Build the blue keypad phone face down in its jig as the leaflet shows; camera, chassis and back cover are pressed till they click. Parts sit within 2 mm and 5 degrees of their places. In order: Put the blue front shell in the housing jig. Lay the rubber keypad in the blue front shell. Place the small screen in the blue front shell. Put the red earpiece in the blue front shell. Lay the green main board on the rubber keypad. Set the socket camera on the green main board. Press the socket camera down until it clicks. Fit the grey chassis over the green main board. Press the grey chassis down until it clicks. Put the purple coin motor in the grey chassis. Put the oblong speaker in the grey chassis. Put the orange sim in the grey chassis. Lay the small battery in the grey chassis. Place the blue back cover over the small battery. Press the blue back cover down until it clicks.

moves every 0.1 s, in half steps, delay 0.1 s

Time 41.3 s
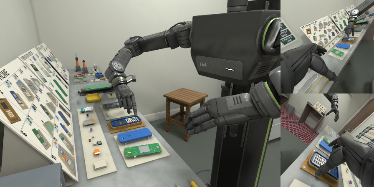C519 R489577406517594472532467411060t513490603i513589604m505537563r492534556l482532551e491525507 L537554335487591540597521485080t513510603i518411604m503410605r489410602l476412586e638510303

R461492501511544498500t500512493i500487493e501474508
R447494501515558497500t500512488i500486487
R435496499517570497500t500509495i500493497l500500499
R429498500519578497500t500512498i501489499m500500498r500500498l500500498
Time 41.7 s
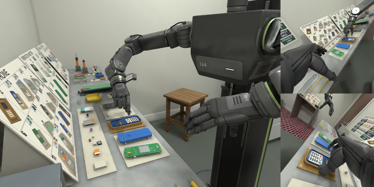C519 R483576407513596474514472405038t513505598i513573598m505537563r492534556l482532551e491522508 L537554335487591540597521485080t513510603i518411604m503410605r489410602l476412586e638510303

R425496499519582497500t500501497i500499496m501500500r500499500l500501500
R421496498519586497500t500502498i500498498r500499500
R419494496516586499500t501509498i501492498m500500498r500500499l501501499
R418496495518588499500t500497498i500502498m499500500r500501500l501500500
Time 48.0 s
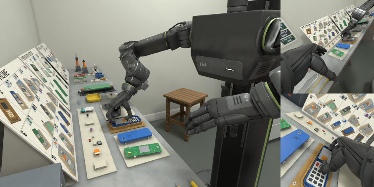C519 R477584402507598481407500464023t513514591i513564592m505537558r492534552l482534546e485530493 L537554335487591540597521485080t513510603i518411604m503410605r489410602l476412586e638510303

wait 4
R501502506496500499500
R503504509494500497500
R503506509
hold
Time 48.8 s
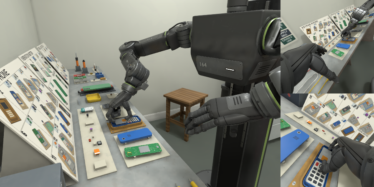C519 R477585402507598480407500464023t513514591i513564592m505537558r492534552l482534546e485530494 L537554335487591540597521485080t513510603i518411604m503410605r489410602l476412586e638510303

R502504502
hold
hold
hold
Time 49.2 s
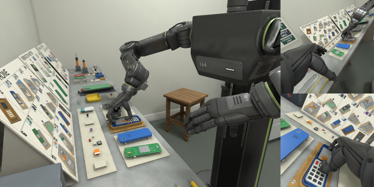C519 R477585402508597479407500464023t513514591i513564592m505537558r492534552l482534546e486531495 L537554335487591540597521485080t513510603i518411604m503410605r489410602l476412586e638510303

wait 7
Rt500501500i501498500
Rt501500500i500499500
Rt500499500i500501500
Rt499498500i499502500
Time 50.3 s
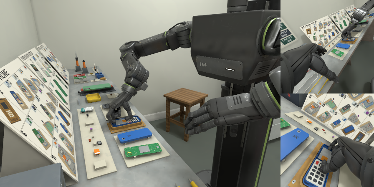C519 R477585402508597479407500464023t514514591i514564592m505537558r492534552l482534546e486531495 L537554335487591540597521485080t513510603i518411604m503410605r489410602l476412586e638510303

Rt499497500i500503500
Rt499496500i499505500m500500502r500500502l500500501
Rm500500503
Rm500500504l500500501
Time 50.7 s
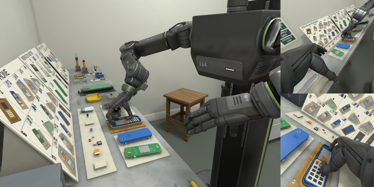C519 R477585402508597479407500464029t513511591i513568592m505537559r492534552l482534547e486531495 L537554335487591540597521485080t513510603i518411604m503410605r489410602l476412586e638510303

Rr500500502l500500501
Rl500500501
Rl500500501
R502494500l501499502
R502486500
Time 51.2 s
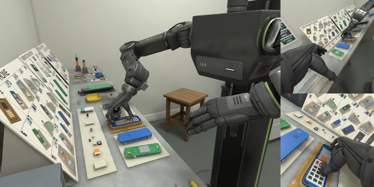C519 R477585402508597479407500464031t513510591i513569592m505537562r492534555l482533548e486531495 L537554335487591540597521485080t513510603i518411604m503410605r489410602l476412586e638510303

R502476502
R500472502
R500474502
R502480500r500500501
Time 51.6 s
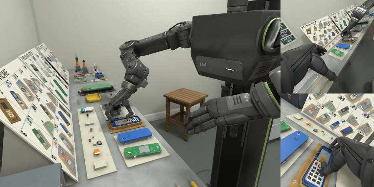C519 R477582402508597479406500465031t513510591i513569592m505537562r492534555l482533550e485530495 L537554335487591540597521485080t513510603i518411604m503410605r489410602l476412586e638510303

hold
R502494502
hold
hold
hold
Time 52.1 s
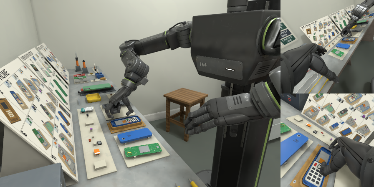C519 R478580402508597479407500464031t513510591i513569592m505537562r492534556l482533550e485529495 L537554335487591540597521485080t513510603i518411604m503410605r489410602l476412586e638510303

R495486495500490502500t500502500i500498500
R486476485501476504500t501508500i501492500e494476501
R476474475501456506500t502512500i502489500
R469484466503442509500t501505500i501498499
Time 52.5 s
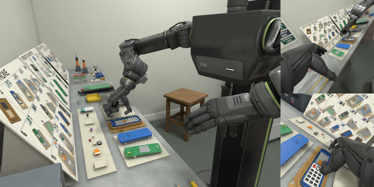C519 R476578401508598480409499458024t513514591i513565592m505537562r492534556l482533550e485528495 L537554335487591540597521485080t513510603i518411604m503410605r489410602l476412586e638510303

R463492459504428511500t501508498i501493497m500500499r500500498l500501499
R459498454504420513500t500498500i500497500m500500501r500499500l500500501
R456498451506416513500t500498500i500496501
R456498451504414513500t500500501m500500501r500500501l500500501
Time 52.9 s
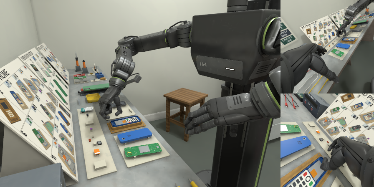C519 R471577395510599486432497427015t514520590i514558591m505537562r492534555l482533550e483524494 L537554335487591540597521485080t513510603i518411604m503410605r489410602l476412586e638510303

R454496451504414513500t500504499i501495499m500500499r500500499l500500499
R454496449504414513500t501513496i502488495m500500497r500500498l500500498
R452504449503414515500t500501500i500499500m500500501r499500500l500500499
R454512449503414515500i499505502m500500501r500500501l500500501
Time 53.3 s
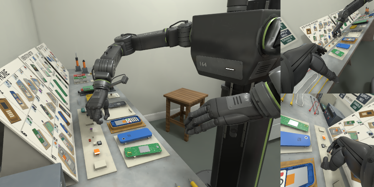C519 R463577387508600495473497404005t514526589i515550589m505537561r492533554l482533549e480520486 L537554335487591540597521485080t513510603i518411604m503410605r489410602l476412586e638510303

R460520452502418513500l500500501
R467520458500426510500
R475518467501440508500i500501500
R482514474501452508500
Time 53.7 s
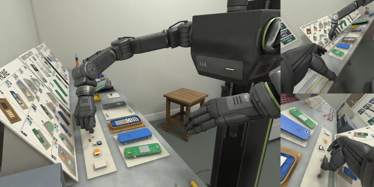C519 R456581380504600499516499401013t514522591i514557592m505537562r492533556l482533550e478524472 L537554335487591540597521485080t513510603i518411604m503410605r489410602l476412586e638510303

R487510483501468506500
R492508490501480504500
hold
R498500498500494502500
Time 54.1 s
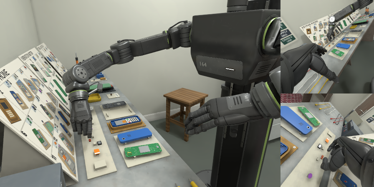C519 R454583377501600500534500406013t514522591i514557592m505537562r492533556l482533550e478527463 L537554335487591540597521485080t513510603i518411604m503410605r489410602l476412586e638510303

hold
hold
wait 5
R501508504
R501518504e501502496
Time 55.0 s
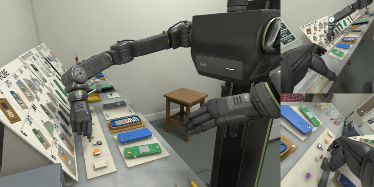C519 R454583376500600500536500407013t514522591i514557592m505537562r492533556l482533550e478527461 L537554335487591540597521485080t513510603i518411604m503410605r489410602l476412586e638510303

R501528504
R502528502
R502524502
R502516500
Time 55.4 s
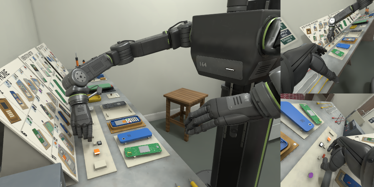C519 R454586377500600500536500407013t514522591i514557592m505537562r492533556l482533550e478528461 L537554335487591540597521485080t513510603i518411604m503410605r489410602l476412586e638510303

R502510500
R502506502
hold
hold
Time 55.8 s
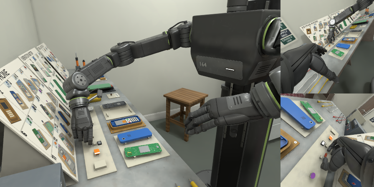C519 R454589377500600500536500407013t514522591i514557592m505537562r492533556l482533550e479529460 L537554335487591540597521485080t513510603i518411604m503410605r489410602l476412586e638510303

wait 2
Rt500503500i500497500
Rt500505500i500495500
hold
Ri501495500
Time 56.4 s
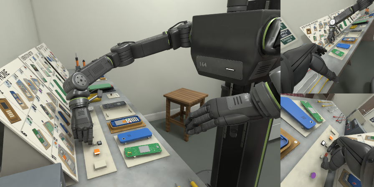C519 R454589377500600500536500407008t514525591i515554592m505537562r492533556l482533550e479529460 L537554335487591540597521485080t513510603i518411604m503410605r489410602l476412586e638510303

Ri501495500
Rt501501500i501495500
Rt500502500i500495500
Rt501499499i500499499
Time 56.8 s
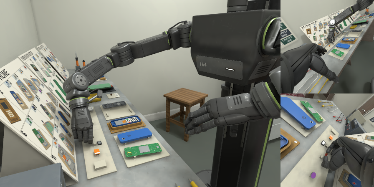C519 R454589377500600500536500407004t514526591i516549592m505537562r492533556l482533550e479529460 L537554335487591540597521485080t513510603i518411604m503410605r489410602l476412586e638510303

Rt500501499i500499499m500500498r500501498l500500499
R500496502m500500497r500500498l501500498
R502490500t500503499i500497499r500500497
R502480500m500500497l501500498
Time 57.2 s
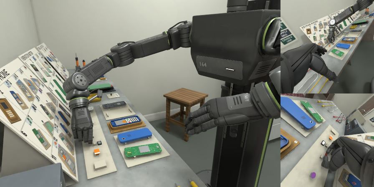C519 R454589377500600500536500407004t514526590i515549591m505537560r492534554l482533549e479529460 L537554335487591540597521485080t513510603i518411604m503410605r489410602l476412586e638510303

R504470503r500500498
R510458514r500501498
R518452526500500498500l500501499
R531456542
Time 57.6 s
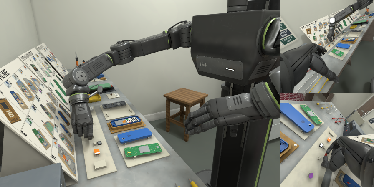C519 R454584377500600500536500407004t514526590i515548591m505537558r492534551l483533547e478527462 L537554335487591540597521485080t513510603i518411604m503410605r489410602l476412586e638510303

R543464556503500496500
R553480568503500494500
R556494575503500492500e508486581
R556512573501500492500
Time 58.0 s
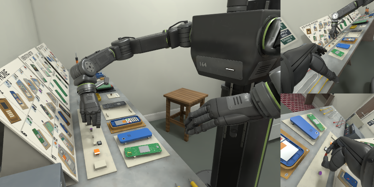C519 R461579386501600501535500406004t514526590i515548591m505537558r492535551l482534546e478524472 L537554335487591540597521485080t513510603i518411604m503410605r489410602l476412586e638510303

R551524566501498492500
R543528556
R533526544
R523518531501500496500
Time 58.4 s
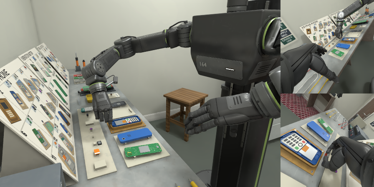C519 R468582396505600502536500407004t514526590i515548591m505537558r492535551l482534546e480524483 L537554335487591540597521485080t513510603i518411604m503410605r489410602l476412586e638510303

R517512519
R510506512
hold
hold
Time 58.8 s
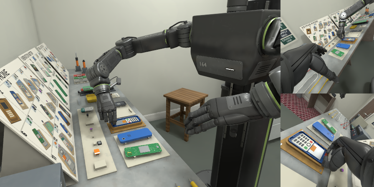C519 R471584399506600502536500407004t514526590i515548591m505537558r492535551l482534546e481524487 L537554335487591540597521485080t513510603i518411604m503410605r489410602l476412586e638510303

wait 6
R500500500500502500500
R500502500500504500500
R500504502
hold
